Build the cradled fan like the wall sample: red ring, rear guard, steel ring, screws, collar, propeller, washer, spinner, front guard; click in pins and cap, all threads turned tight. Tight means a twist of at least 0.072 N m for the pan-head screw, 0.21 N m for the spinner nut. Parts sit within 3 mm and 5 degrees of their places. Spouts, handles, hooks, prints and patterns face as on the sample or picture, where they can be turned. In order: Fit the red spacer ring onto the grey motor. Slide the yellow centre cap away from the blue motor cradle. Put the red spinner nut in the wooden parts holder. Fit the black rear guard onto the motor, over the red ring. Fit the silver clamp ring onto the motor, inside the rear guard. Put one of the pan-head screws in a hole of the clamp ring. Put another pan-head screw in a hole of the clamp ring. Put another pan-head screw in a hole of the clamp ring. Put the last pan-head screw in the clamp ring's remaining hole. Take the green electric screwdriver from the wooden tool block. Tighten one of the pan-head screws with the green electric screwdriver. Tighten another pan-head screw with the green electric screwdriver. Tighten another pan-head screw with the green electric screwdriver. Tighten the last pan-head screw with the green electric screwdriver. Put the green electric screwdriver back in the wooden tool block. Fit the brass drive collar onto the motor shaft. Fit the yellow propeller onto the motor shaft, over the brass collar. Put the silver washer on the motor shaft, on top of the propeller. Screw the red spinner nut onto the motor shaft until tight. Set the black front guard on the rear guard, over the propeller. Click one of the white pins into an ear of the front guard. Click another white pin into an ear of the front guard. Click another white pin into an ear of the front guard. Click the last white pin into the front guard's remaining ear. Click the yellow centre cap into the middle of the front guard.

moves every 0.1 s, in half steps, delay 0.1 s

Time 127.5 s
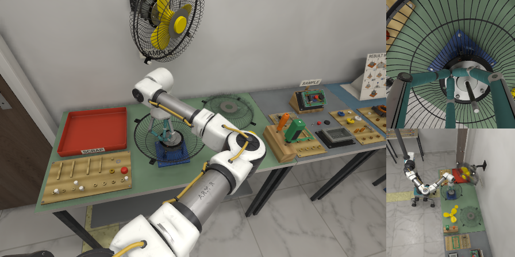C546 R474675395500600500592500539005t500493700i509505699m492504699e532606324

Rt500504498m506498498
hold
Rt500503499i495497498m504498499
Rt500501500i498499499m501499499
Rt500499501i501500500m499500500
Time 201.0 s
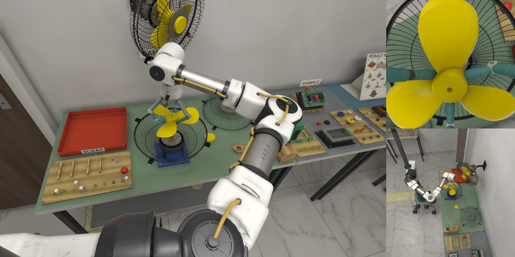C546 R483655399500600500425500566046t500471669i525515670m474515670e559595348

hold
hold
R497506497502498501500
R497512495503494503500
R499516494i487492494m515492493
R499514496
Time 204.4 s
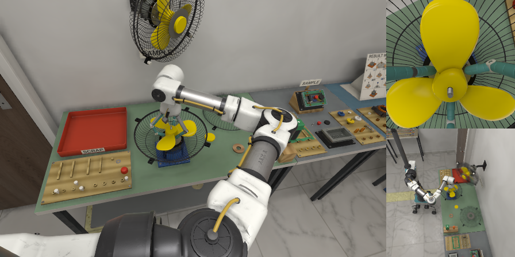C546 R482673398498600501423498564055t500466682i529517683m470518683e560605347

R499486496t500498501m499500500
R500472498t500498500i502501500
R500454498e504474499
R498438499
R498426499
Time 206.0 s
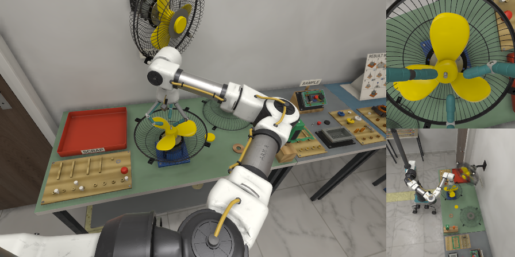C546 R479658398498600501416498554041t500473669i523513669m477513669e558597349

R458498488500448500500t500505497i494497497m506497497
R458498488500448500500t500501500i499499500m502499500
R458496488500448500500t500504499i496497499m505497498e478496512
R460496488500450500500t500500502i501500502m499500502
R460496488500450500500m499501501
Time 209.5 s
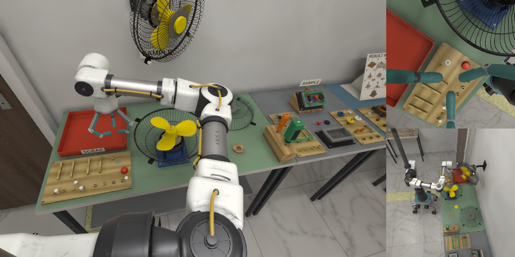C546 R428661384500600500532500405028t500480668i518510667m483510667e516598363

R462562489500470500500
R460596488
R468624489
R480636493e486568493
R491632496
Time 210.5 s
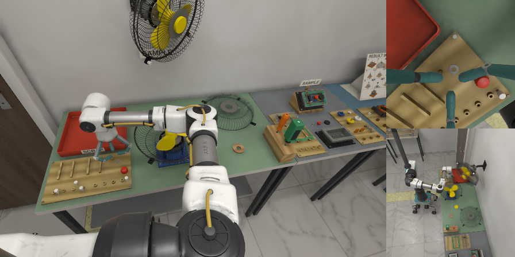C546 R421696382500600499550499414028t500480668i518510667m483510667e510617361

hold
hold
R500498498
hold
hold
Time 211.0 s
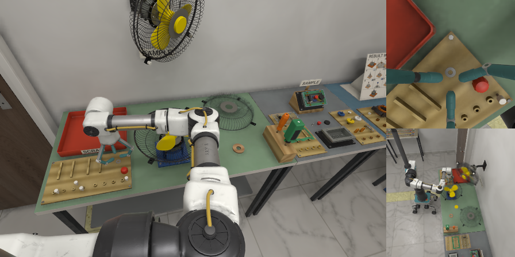C546 R422699381500600499550499414028t500480668i518510667m483510667e512618361

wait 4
R500522498
R500546500
R500560498
R500554500
R500536498
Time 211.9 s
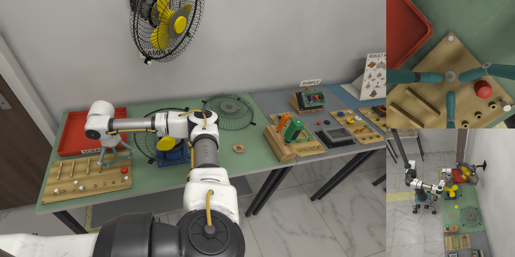C546 R423704382500600499550499414028t500480668i518510667m483510667e511621360

hold
hold
hold
Rt500503500i498499500m502498500
Rt500505500i496498500m504497500
Rt500505500i496498500
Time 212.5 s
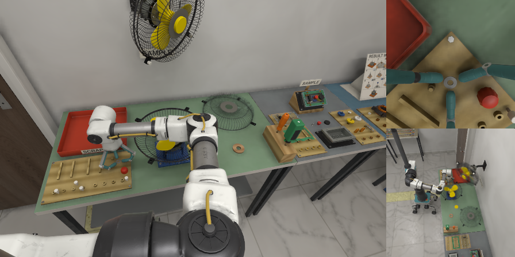C546 R423709382500600500550500414026t500481667i518510667m483510667e511624359

Rt500504500i496498500m504498500
Rt500504500i496498500m504498500
Rt500504501i496497500m504498500
Rt500504501i500499500m500500499
Rt500501499i497498498m503498498
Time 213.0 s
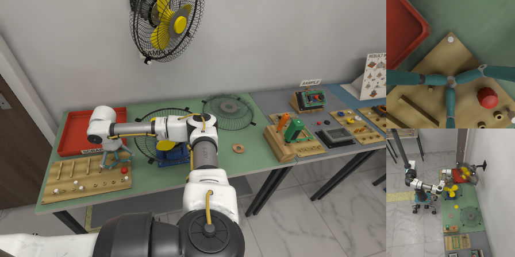C546 R423709382500600499550500414015t500488667i513508668m488507668e511624359

hold
R498498499
R498492499i497499499m504499499
R498480499
R498468499
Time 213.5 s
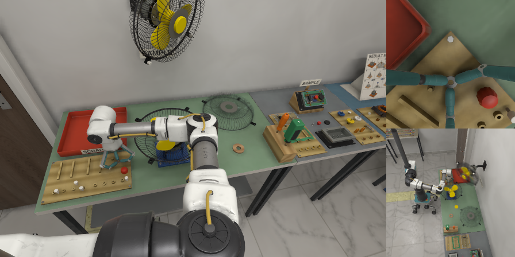C546 R423709382500600499550500414015t500488667i513507668m487507668e511624359

R492452502
R484440504
R481430505
R483420504
R490406502
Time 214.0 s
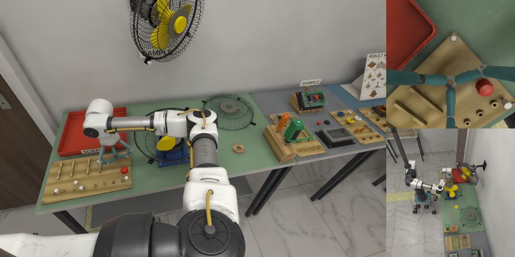C546 R421701382500600499550500414015t500487667i512507668m488507668e510619361

R498394499e502442510
R504388499e509438510
R510388499e508440508
R517396502e518444506
R528404505m502498498
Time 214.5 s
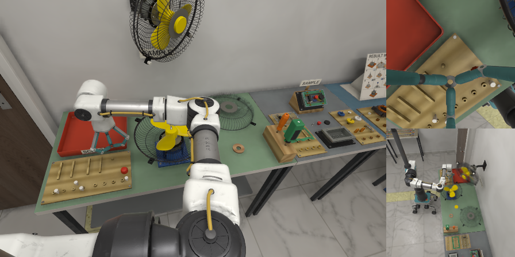C546 R421680383500600500550500414015t500487667i512507668m488507668e511609363

R541420508
R554434511
R572450517
R590462520
R605476525
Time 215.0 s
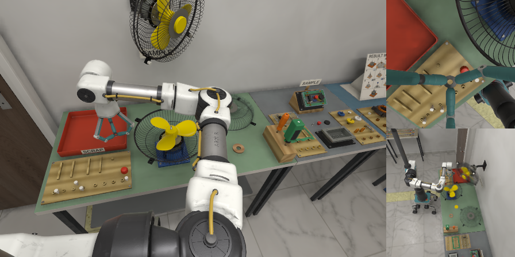C546 R429665385500600500550500414015t500487667i512507668m488507667e518601363

R618486528
R627494530
R630496531e605498467
R627498530e600496464
R623498529
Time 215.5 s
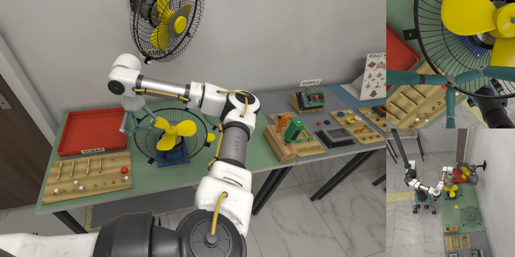C546 R453662391500600499550500414015t500487667i512507668m488507667e538600358

R612498525
R601498524
R584498520
R570498515
R552498511501500498500
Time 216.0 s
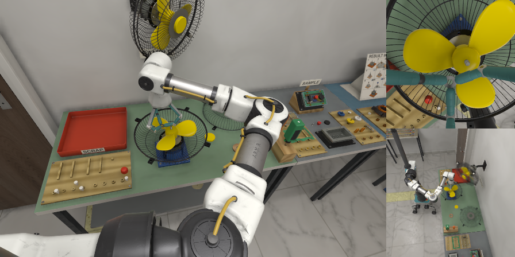C546 R475662397499600499550500414015t500487667i512507668m488507667e554600351

R537498507
R521498503
hold
hold
hold
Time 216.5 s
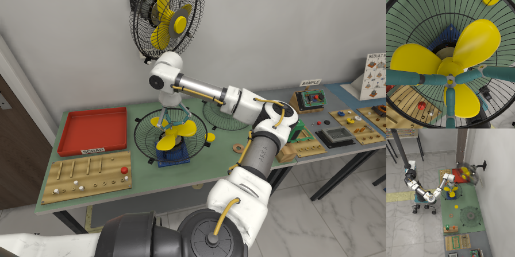C546 R483662399500600500550500414015t500487667i512507668m488507667e559600349

hold
R498504499
R497512497
R497516497
R499516496
R500510498
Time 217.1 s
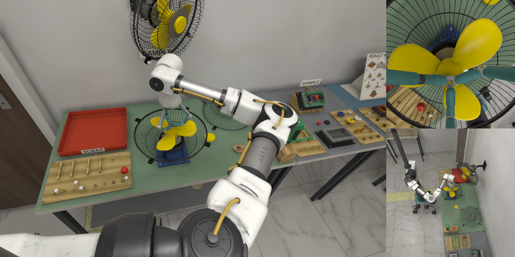C546 R483664398500600500550500414015t500487667i512507668m488507667e559601348

hold
hold
hold
R498508499
R498516499
R500516498
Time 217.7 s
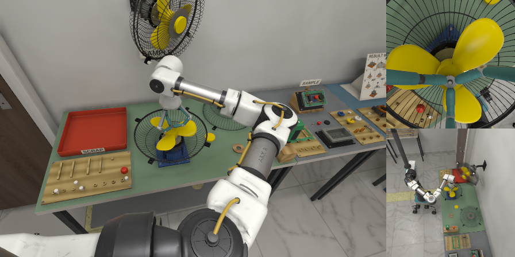C546 R483666399500600500550500414015t500487667i512507668m488507667e559602348

hold
R499502496
hold
hold
R498498499
Ri499500499m501499500
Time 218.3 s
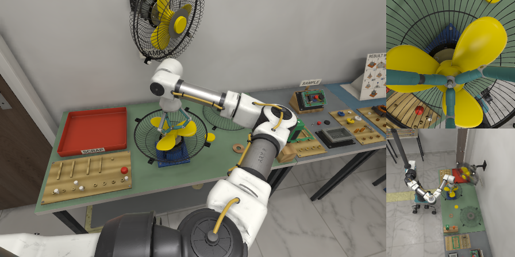C546 R483668398500600500550500414015t500487667i512507668m488507667e559603348

Rt500501500i499500500
Rt500499500i501500500m499500500
Rt500498500i502501500m499501500
Rt500497500m498502500
Rt500493500i506503500m494504500
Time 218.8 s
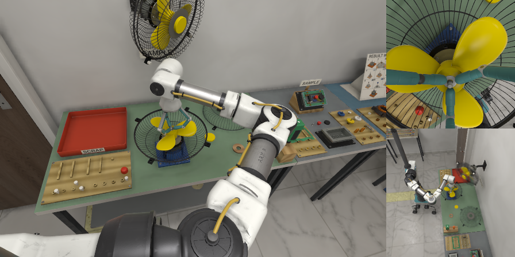C546 R483668399500600500550500414016t500486667i513508668m487507668e559603348

Rt500493500i506503500
Rt500495500m496502500
hold
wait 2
R498486499
R498474499e502486500
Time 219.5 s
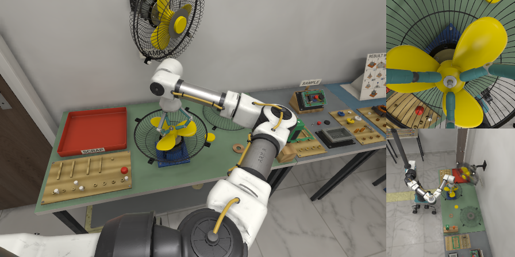C546 R483668399500600500550500414032t500478667i520511668m481511668e559603348

R498456499e504476499
R499448496
R499458496
R499474496
hold
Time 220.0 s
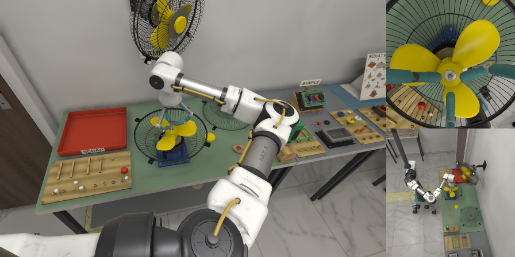C546 R483661399500600500550500414032t500478667i520511668m481511668e559599348

hold
hold
hold
R485498491500514500500t500495500i504503500m496503500
R473498484500530500500
R464498478500544500500i503502500
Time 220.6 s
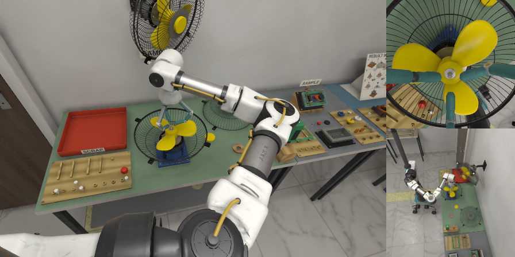C546 R483660398500600500549500413035t500476667i521512668m480512668e559598349

R461498477500550500500
R461498475500552500500
R461498475500552500500
R461496475500552500500
R459496475500552500500
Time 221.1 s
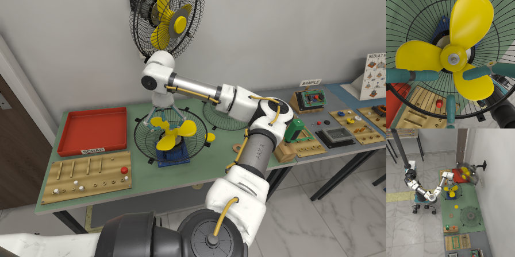C546 R476660394500600500519500402041t500473667i524514668m477514668e555599351

R459496475500552500500e485496508
R459498475500552500500
R459498475500552500500
R458498473500552500500
R461498475500552500500
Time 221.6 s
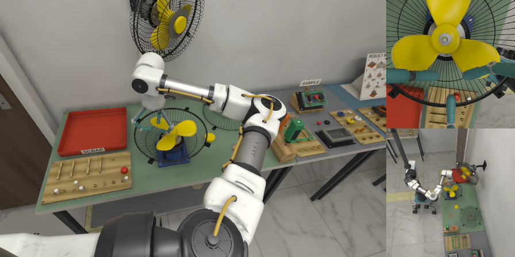C546 R468660390500600500483500401041t500473667i524514668m477514668e551598353

R461498475500552500500
R461498475500552500500
R459498475500552500500
R459498475500552500500
R459498475502552500500
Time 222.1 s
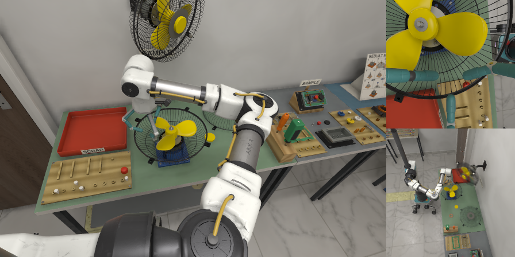C546 R460660385500600500450500413041t500473667i524514668m477514668e546599355

R461498475502552500500e478494510
R461498475500550500500
R461498475500552500500
R461498475500552500500
R461500477500552500500
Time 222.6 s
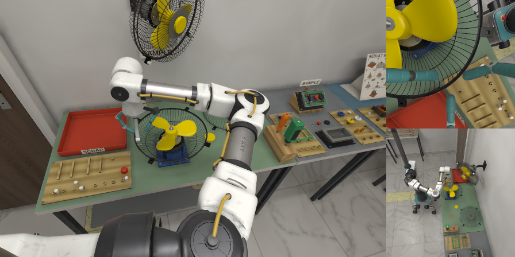C546 R453660381500600500423500436041t500473667i524514668m477514668e541598358

R463500476500552500500
R464502478500552500500
R466504480500552500500
R468508479500552500500
R468510481500552502500
